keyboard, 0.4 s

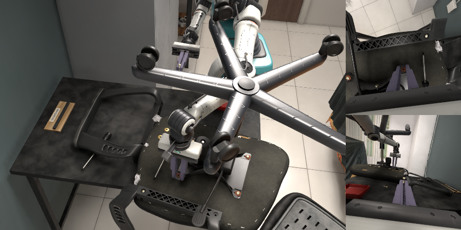R 48 998 1272, -23 0 -97, -97 0 23, 4. L 38 1004 701, 0 100 0, -94 0 35, 18. Base. Camera 1845, 1 72 70, 100 -2 0

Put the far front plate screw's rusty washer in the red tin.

R> x4 L> r6 x5
